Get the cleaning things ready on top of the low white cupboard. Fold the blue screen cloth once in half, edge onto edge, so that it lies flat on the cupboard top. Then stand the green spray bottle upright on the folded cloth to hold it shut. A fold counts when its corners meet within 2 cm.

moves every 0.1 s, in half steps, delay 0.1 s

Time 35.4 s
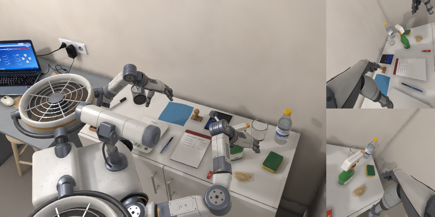C544 R551767453500600500596500529096t515488623i521606624m504606625r487607622l472604602e518732379 L467755523500600500404500470096t515512623i521394624m504394625r487393622l472396602e396753522

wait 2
Li501500500r500511501l500502501
Li502500500m501500500r500542494l502524507
Li502500500m502500500r502563467l506554496
Lr503551448l507561468
Ll505539455
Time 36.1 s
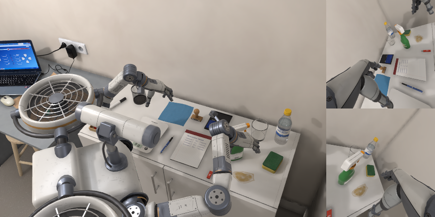C544 R551767453500600500596500529096t515488623i521606624m504606625r487607622l472604602e518732379 L467755523500600500404500470096t515512623i523395624m505394625r488437614l474423609e396753522

Ll501511465
Ll500499483
Lr500500495
L500500502l501500497
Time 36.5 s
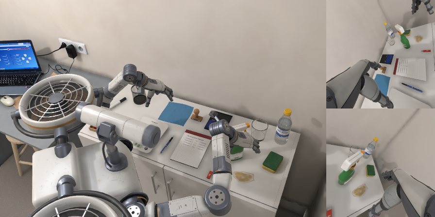C544 R551767453500600500596500529096t515488623i521606624m504606625r487607622l472604602e518732379 L467755523500600500404500470096t515512623i523394624m506394625r490460571l478461563e396753522

L503502505498496498500
L507506515498492498500
L509512525495486497500e504506499
L513518534493482495500e504514499
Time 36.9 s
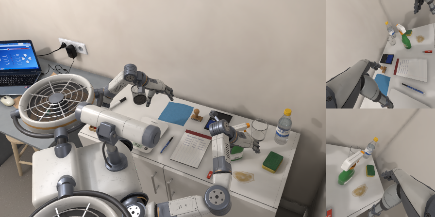C544 R551767453500600500596500529096t515488623i521606624m504606625r487607622l472604602e518732379 L468756524501600499405500468096t515512623i523394624m506394625r490460567l479461560e396753522

L515522544493478495500e504516499
L517528552493472495500e506518499
L519536559493468495500e506520499
L519546563493468495500e508522498
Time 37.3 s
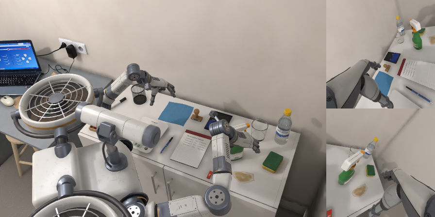C544 R551767453500600500596500529096t515488623i521606624m504606625r487607622l472604602e518732379 L471760533505600493412501453096t515512623i523394624m506394625r490460567l479461560e397756522

L518556568493466497500e510526498
L516560566496464499500e512526498
L516568566498464500500e514528497
L515574562500468502500e514528497
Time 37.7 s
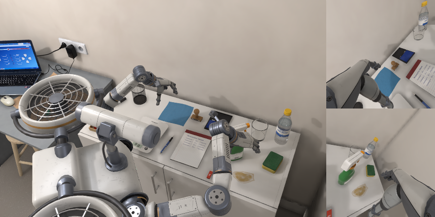C544 R551767453500600500596500529096t515488623i521606624m504606625r487607622l472604602e518732379 L475772547509599489427499432096t515512623i523394624m506394625r490460567l479461560e399761522

L514576556503470504500e516528497
L513576550503474505500e518528496
L511572545505478505500e520526498
L510570539507480505500e518524496
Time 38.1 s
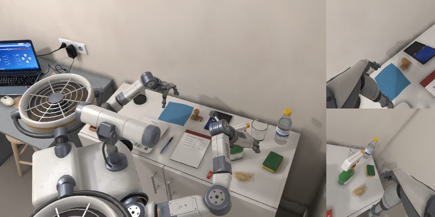C544 R551767453500600500596500529096t515488623i521606624m504606625r487607622l472604602e518732379 L478788559508599491443497418096t515512623i523394624m506394625r490460567l479461560e403767521

L511564532508484507500e516520497
L511554524509488506500e518516498
L508546519509490506500e514516497
L507538515507492505500e514514497
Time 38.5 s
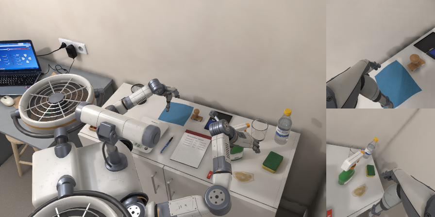C544 R551767453500600500596500529096t515488623i521606624m504606625r487607622l472604602e518732379 L481802566504600497454499411096t515512623i523394624m506394625r490460567l479461560e407771521

L506530511505494503500
L506520507505498503500
L503510504
hold
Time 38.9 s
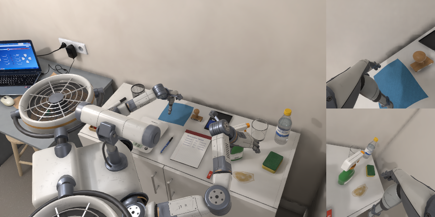C544 R551767453500600500596500529096t515488623i521606624m504606625r487607622l472604602e518732379 L482809569501600501458501409096t515512623i523394624m506394625r490460567l479461560e409773521

hold
L500502500t500498501i500502501m500502500
Lt500495502i500505502l500500499
L500506498t500484504i500511503m500508501r500500498l500500498
L500508498t500494501i501505500m500505500r500499500l499500500
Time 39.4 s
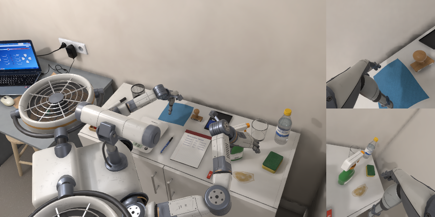C544 R551768453500600500596500529096t515488623i521606624m504606625r487607622l472604602e518732379 L483810569501600502457502410096t515510624i523396625m506395625r490460566l479461560e410773520

L502508500m500504500l500500501
L502508500t500498500i500499500m500502500r500499500l501500500
L502508500t500483501i499507501m500509500r500500497l501499498
L500508500t500498499i500504500m500504500r500501500l501500500
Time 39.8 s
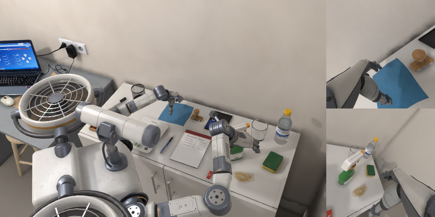C544 R551767453500600500596500529096t515488623i521606624m504606625r487607622l472604602e518732379 L483812569501600501457502410085t515501625i524402626m506401626r490459566l479461559e410774520

L500508500i500501499m500504500r500500501l500500501
L500508500t500506498i501499499m500503500
L502508500t500500499i500502499
L502508500t500495500i500504500m500505500
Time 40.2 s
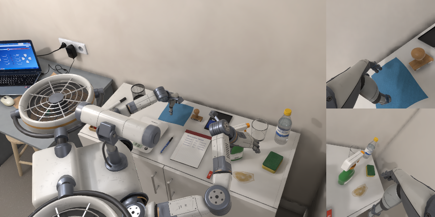C544 R551767453500600500596500529096t515488623i521606624m504606625r487607622l472604602e518732379 L483813569501600501457502410078t515499624i524406626m506407626r490460566l479461559e410774520

L502508500i500504500
L502508500t500495500
L502508500t500484500i500508500m500507499r500500498l500500498
L500508500t500495500i500504500m501505500r499500500l500501500
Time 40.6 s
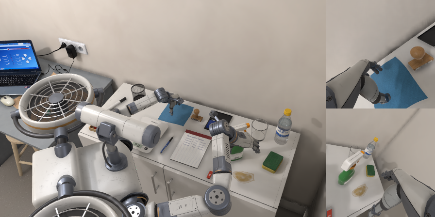C544 R551767453500600500596500529096t515488623i521606624m504606625r487607622l472604602e518732379 L483815569501600502457502410068t515494624i524410626m506412626r490460566l479461560e410775520

L500508500t500498500i500504500m501505500
L500508500t500498500i500502500m500502500r500500501l500500501
L502508500t501485498i499507499m500507498r500500498l500499498
L502508500t500496500i500504500m500505500r501500500l500499500
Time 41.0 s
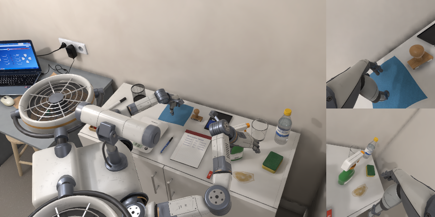C544 R551767453500600500596500529096t515488623i521606624m504606625r487607622l472604602e518732379 L483817568501600501457502410055t515487624i524416626m507418625r490460566l479461560e410776519

L502508500i500505500
L500508500t500497500i500503500m500502500
L500508500t501484497i500508499m500507498r499500498l501500498
L500510498t500498500i500505500m500504500r499500500l500501500
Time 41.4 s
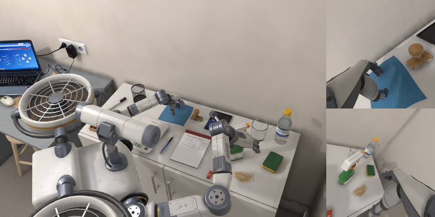C544 R551767453500600500596500529096t515488623i521606624m504606625r487607622l472604602e518732379 L484818568501600502457502410044t515481624i523422625m506423625r491460566l478460559e410777519

L502510498t500501500i500501500m500501500
L502512500t499508501i500501500m500500501
L502514502m500500501
L500516500
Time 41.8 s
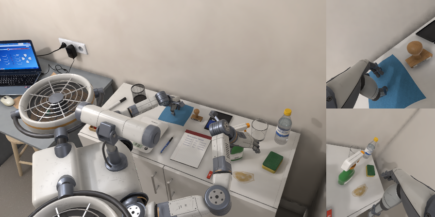C544 R551767453500600500596500529096t515488623i521606624m504606625r487607622l472604602e518732379 L484821568501600501457502409035t515477624i523426625m506427625r490460566l478461559e411778518

L500514500
L498514498
Lt500500501i500500501
L498514498
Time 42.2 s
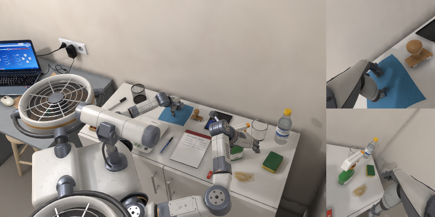C544 R551767453500600500596500529096t515488623i521606624m504606625r487607622l472604602e518732379 L484822568501600502457502410037t515479624i523428625m506427626r490460566l478461559e411778518

hold
Lt501501501
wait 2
L498512498502500500500t501499500i500502499m500501499
L498512500t501495499i500504499m500503499r500500499l501499500
L498512502502500500500t501490498i500506499m500505499r500500497l501499498
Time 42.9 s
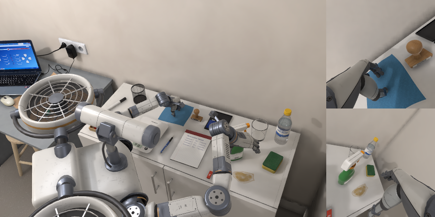C544 R551767453500600500596500529096t515488623i521606624m504606625r487607622l472604602e519732379 L484822568501600502457502410036t515479625i523428626m506427625r490460566l478461559e411778518

L501512504t502484497i500507499m500507499
L501512506t501488498m500505499r500500497l501500497
L501510506502500500500t501489498i499505499m500505499r500500497l501500498
L501508504t501491498i499506499m499506499l501500498
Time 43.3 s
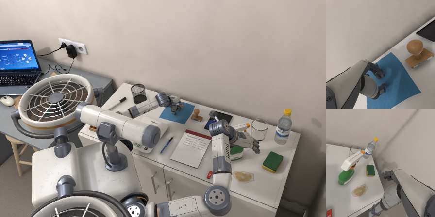C544 R551767453500600500596500529096t515488623i521606624m504606625r487607622l472604602e518732379 L485822569502600502457503410016t516466622i523435624m506434624r490460563l479461557e411779518

L501508504r500500497l500500498
L501506504t500495499i500505500m500504499l500500498
L501506504502500502500t500496499i500504500m500504499r500499497l500500498
L501506504r500499497l500499498
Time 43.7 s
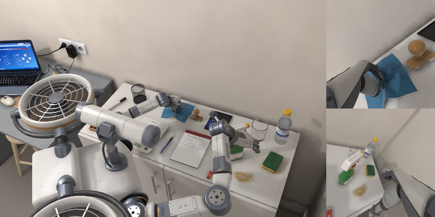C544 R551767453500600500596500529096t515488623i521606624m504606625r487607622l472604602e518732379 L485823570502600503457504410002t517458620i522442623m506440623r490460560l479460554e412779518

L501506504t500496499i500503499m500504499l500499498
Lm500503500r500499498
L498506502t500495499i500503500l500499499
Lr500499499l500499499
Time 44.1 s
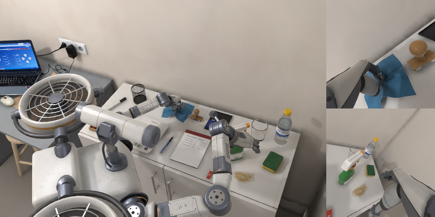C544 R551767453500600500596500529096t515488623i521606624m504606625r487607622l472604602e518732379 L486823571502600505457505410000t516457620i523444623m506444622r490459557l478459552e412779518

Lt500494499i499504500m500502500r500498499
L500506500t500493498i499504499
L500498500i499505499m500503500
L498490498t501492497i499506498m500503499
L500482500
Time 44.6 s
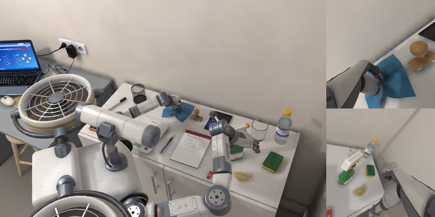C544 R551767453500600500596500529096t515488623i521606624m504606625r487607622l472604602e518732379 L486822571502600505457505410000t516457622i523444624m506446623r490457556l478458551e412779518

L500480500t501491497m500503499
L500486500
hold
Li499507498m500504499
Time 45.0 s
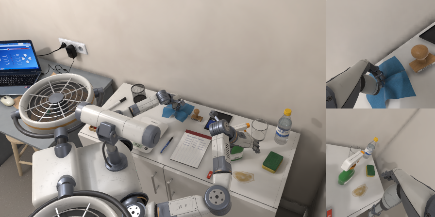C544 R551767453500600500596500529096t515488623i521606624m504606625r487607622l472604602e518732379 L485819571502600505457505410000t516457622i523444624m506446623r490457556l478458551e412777519

hold
L500502500t501491496
L500508500498500500500t501490496i499508497m499504498
L500516500
L500518502496500501500t500491497i499507498
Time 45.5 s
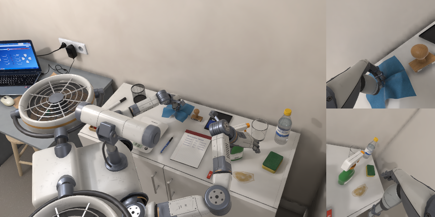C544 R551767453500600500596500529096t515488623i521606624m504606625r487607622l472604602e518732379 L485820571501600504457504410000t516457622i523445625m506447624r490457556l478458551e412777519

L500516502
L500510500498500500500t500495498i499504498m500501499r499501502l500501501
Lt499503501i500498500m501496501r500502506l501501503
L498506498t499509502i501495501m501493502r500501506l501502507
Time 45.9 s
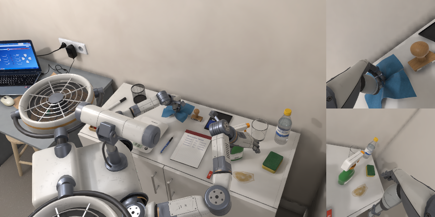C544 R551767453500600500596500529096t515488623i521606624m504606625r487607622l472604602e518732379 L486822571501600502457502410000t516457622i523445625m506447623r490458557l478459552e413778519

L497506496t499513502i501492501m501490502r500502508l501501505
L497506495t499513502i501491501m500493501r500501505
L496506493t499513501i500491500m500495500r500501503l500500502
L496506493t499513501i500492500m500497500r500500501
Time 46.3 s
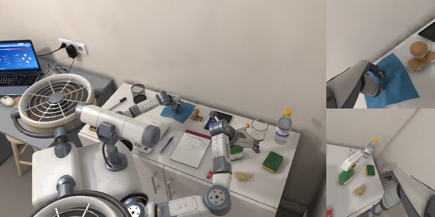C544 R551767453500600500596500529096t515488623i521606624m504606625r487607622l472604602e518732379 L485822571502600502457503410016t515467624i524436625m506437625r490460565l479460557e413778518

L496506493t500515501m500496500l500500502
L496508493t500513501i500498500m500496500
L494508493t500513500i500498500m500495500
L494508493t500511500
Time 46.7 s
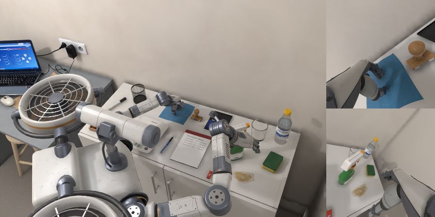C544 R551767453500600500596500529096t515488623i521606624m504606625r487607622l472604602e518732379 L485822570501600502457503410029t515476624i524431625m506433625r490460566l478461559e412778518

L496508493t500512500i500496500m500495500
L496508493
L496508493
Lt501504501
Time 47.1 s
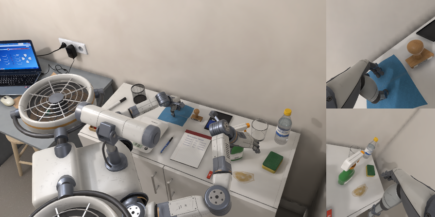C544 R551767453500600500596500529096t515488623i521606624m504606625r487607622l472604602e518732379 L484822569501600502457502410042t515484624i524427625m506427625r490460566l478460559e411778518

Lt501502501
Lt501501501
Lt501500501
L498508498t501499501
L498504498t501499501
L500500498t501498501
L500496502500504500500t501498500
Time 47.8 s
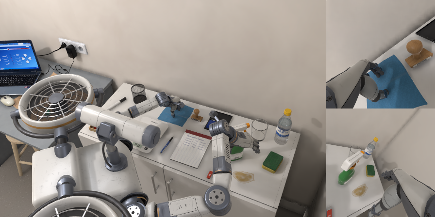C544 R551767453500600500596500529096t515488623i521606624m504606625r487607622l472604602e518732379 L484822568501600502457502410041t515483625i524427625m506427625r490460566l478460559e411778518

L503496505502508500500t501497500
L503502505502506500500
L502508502500504500500t500498499
L500510500
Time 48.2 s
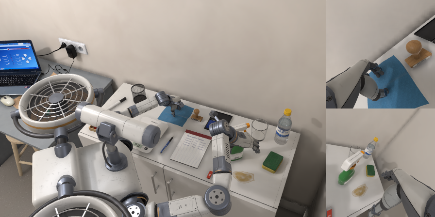C544 R551767453500600500596500529096t515488623i521606624m504606625r487607622l472604602e518732379 L485821569501600502454502411039t516481625i524427625m506427625r490460566l478460559e411778518

L500512500
Lt500498500
Lt500497500
hold
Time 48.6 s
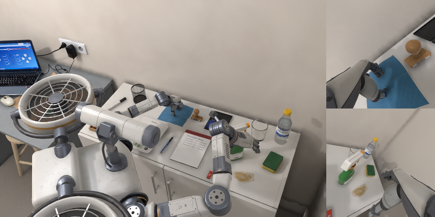C544 R551767453500600500596500529096t515488623i521606624m504606625r487607622l472604602e518732379 L485822569501600502453502412039t515481624i524427625m506427625r490460566l478460559e411778518

hold
L498512500t500496500
Lt500495500i500503500m500503500
L498512502m500502500
L501512504502500500500t501489498i499505499m500505499r500500497l501500498
L501512506t501483497i499507499m500507498
L501512506t501486498r500500497l501500497
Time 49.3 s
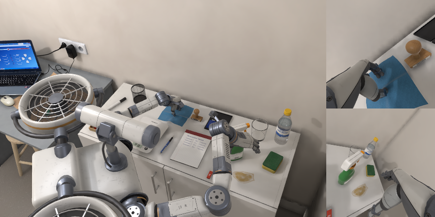C544 R551767453500600500596500529096t515488623i521606624m504606625r487607622l472604602e518732379 L485822569502600502453502412031t515477624i523431625m506431625r490460564l479460558e411778518

L501510506t501488498i500506499m500505499r500500497l501500498
L501508506502500500500t501490498i500506499m499505499r500500497l500500498
Lt501491498i500505499m499505499r500500497l500500498
Lt501493498i500505499m500505499r500500497l500500498
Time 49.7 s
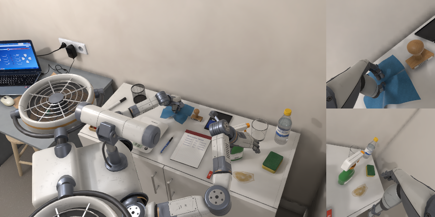C544 R551767453500600500596500529096t515488623i521606624m504606625r487607622l472604602e518732379 L486822571502600503453503412008t516461621i523439624m506438623r490460561l479460555e412778518

Lt500498500i500503500m500503500l500499498
Lt499503502i500500501m500500501r500499497l500499498
L500506498500500502500t499505502l500499498
Lt499505502m500499501
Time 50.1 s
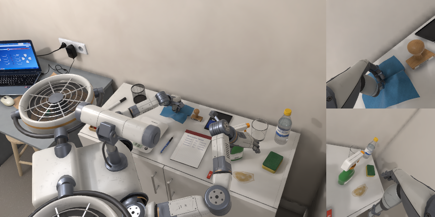C544 R551767453500600500596500529096t515488623i521606624m504606625r487607622l472604602e518732379 L486822571502600503453504412002t516459621i523443624m506441623r490460558l479459553e412778518

Lr499498500
Lt500506502i501498501m500499501r499499501l500500501
L498506498t500507502i501497501m500499501r500500502
L497504496496500503500t499508502i501496501m500497501r500502503l501501504
L497504496t499513502i500490501m501492501r500501506l500501503
L497504495t499508502i500495501m501496501l500501506
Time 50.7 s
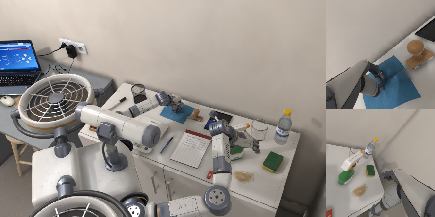C544 R551767453500600500596500529096t515488623i521606624m504606625r487607622l472604602e518732379 L486822571501600503453503412008t516463622i524440624m506439625r490459559l478459554e412778518

L494506493t500515502i500489501m500492501r500500503l500501504
L494506493t500511502i500497500m500498500r500500502l501501503
L496506493t500517501i500494500m500494500r500500502
L496508493t500515501r500500502
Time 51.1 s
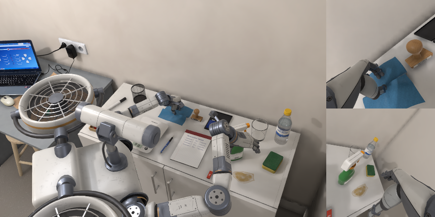C544 R551767453500600500596500529096t515488623i521606624m504606625r487607622l472604602e518732379 L485822570501600502453503412027t515473624i524430625m506431626r490460564l478461559e411778518

Lt501513500
Lt501509500
hold
L497508496t501503501
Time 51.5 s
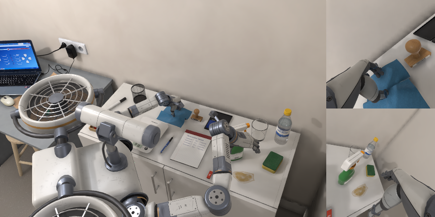C544 R551767453500600500596500529096t515488623i521606624m504606625r487607622l472604602e518732379 L485822569501600502453502412042t514485624i524427625m507428626r490460566l479461559e411778518

Lt501501501
Lt502499501
Lt502499500
L499502496t502498500
L497496495498500500500t502497500
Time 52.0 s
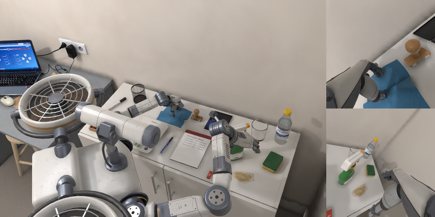C544 R551767453500600500596500529096t515488623i521606624m504606625r487607622l472604602e518732379 L484822569501600502453502412042t515484625i524427625m507428626r490460566l479461559e411778518

L493492485498500500500t501497500
L489494476496500501500t500496500
L489502476t499497500
L490508484498500502500
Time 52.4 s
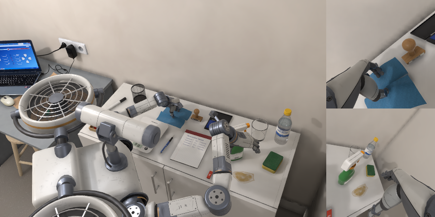C544 R551767453500600500596500529096t515488623i521606624m504606625r487607622l472604602e518732379 L483821565500600500453500412038t516481625i524427625m507428626r490460566l479461559e409778518

L494510491498500502500
L499510496t499502500i500497500m500497500
L500508500
L500508502t500505500i500494500m500494500
